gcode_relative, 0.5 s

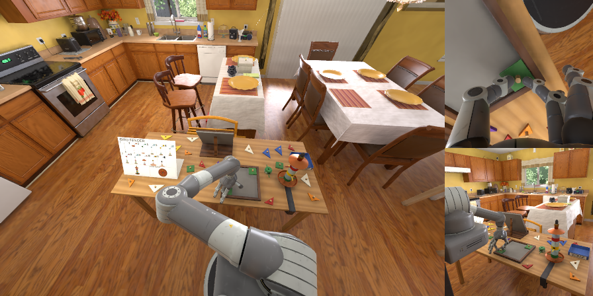R 488 177 44, -5 3 -100, -79 60 6, 16, tips 0 -21 175, 30 94 177, 0 17 178, -30 94 176. Base. Camera 18 165 1003, 66 7 -75, 11 -99 0

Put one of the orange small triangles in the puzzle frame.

G91 G1 X2.8 Y5.6 Z25.8 A0.0 B0.0 C2.0 S23.3
M100 (thumb) 0.0 -1.6 0.7
M100 (index) 0.0 25.4 -15.0
M100 (middle) 0.0 4.8 0.0
M100 (ring) 0.0 25.9 -15.4
